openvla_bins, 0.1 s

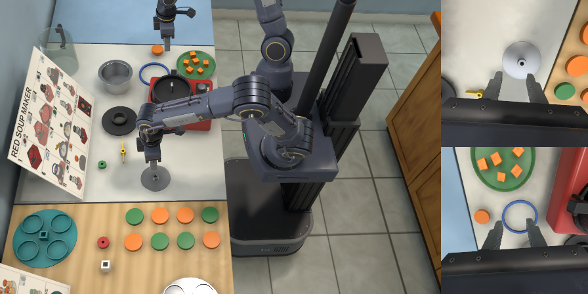R -199 -383 1613, -9 55 83, 15 83 -53, 41. L -217 41 1406, -9 54 84, 16 84 -53, 42. Base. Camera 2168, 9 -54 -83

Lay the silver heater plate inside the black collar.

128 128 128 128 128 128 94 128 134 132 128 128 128 97 128 128 128
